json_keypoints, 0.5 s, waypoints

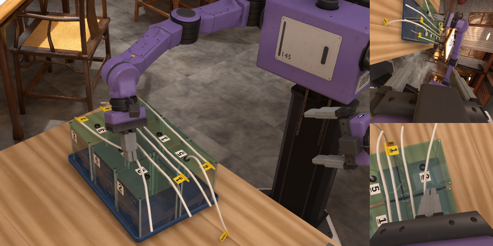R 726 -141 163, 20 35 -91, 95 -28 10, 2. L 565 260 353, -4 -90 -44, -9 -44 89, 94. Camera 1385 564 966, -63 -51 -59, -66 75 5
{"right": {"points": [701.8, -183.4, 272.2, 715.3, -137.8, 161.5, 736.4, -144.0, 163.7]}, "left": {"points": [569.8, 367.9, 406.4, 559.8, 235.5, 404.4, 570.4, 285.3, 302.4]}}

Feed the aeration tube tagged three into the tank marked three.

{"right": {"points": [696.2, -168.7, 295.3, 699.8, -120.8, 184.1, 732.4, -130.4, 186.2]}, "left": {"points": [569.8, 367.9, 406.5, 559.8, 235.5, 404.4, 570.4, 285.3, 302.5]}}
